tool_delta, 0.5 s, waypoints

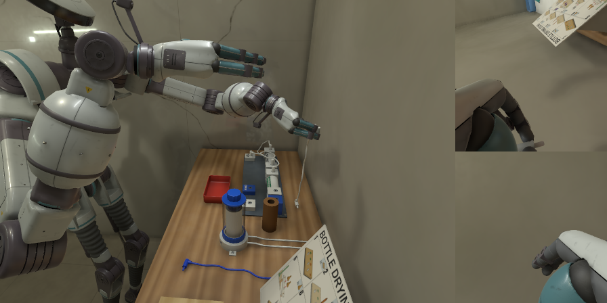R 6 76 602, 63 21 75, 77 -1 -64, 119, tips 21 -14 152, 30 130 154, 6 130 155. L 294 323 791, 93 35 -13, 10 9 99, 0, tips 24 -43 134, 27 -70 136, 9 -56 78. Base. Camera 724, 0 44 90, 100 1 0

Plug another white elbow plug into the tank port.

R500500499t500500500m500500500 L406507459457504481500t503480490i504519489
